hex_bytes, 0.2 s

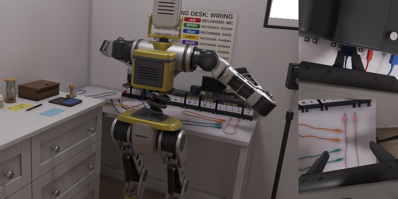R 506 464 1739, 10 88 46, 98 0 -21, 110. L 15 552 2161, 17 91 38, 92 0 -40, 18. Base. Camera 1346, 2 26 96, 100 -8 0

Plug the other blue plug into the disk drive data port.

8008008008008008000007FA7FC7FE800800800FFF800800800
